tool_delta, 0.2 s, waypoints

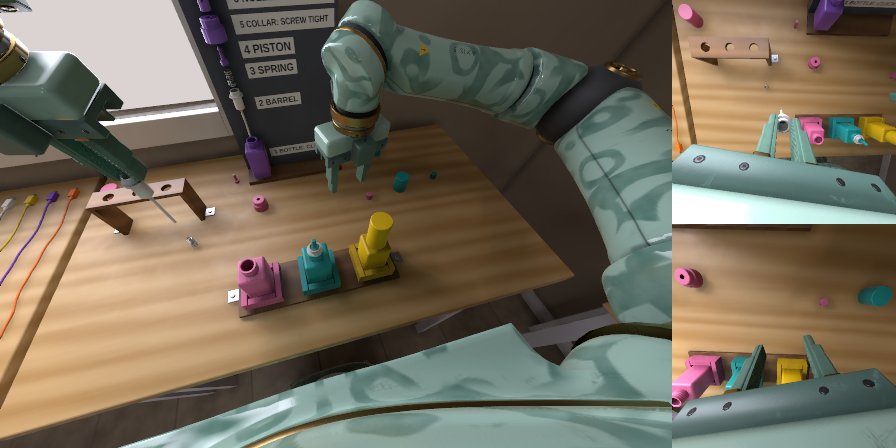R 22 310 320, -4 100 5, 87 1 48, 53. L -262 188 213, -1 98 21, 100 0 2, 17. Base. Camera 444, 0 82 57, 100 0 0

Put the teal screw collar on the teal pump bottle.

R538547515500504500500 L472558493499500501497 B500500500
